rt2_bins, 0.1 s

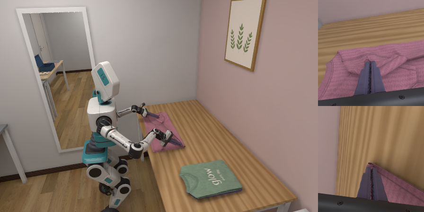R 630 -227 34, 82 1 -57, -57 -1 -82, 4. L 548 281 47, 88 0 -47, 0 -100 0, 4. Base. Camera 173 -1545 1050, 19 88 -43, 97 -23 -3

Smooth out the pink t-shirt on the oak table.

0 129 128 130 128 128 128 205 128 128 128 128 128 128 198 128 128 128
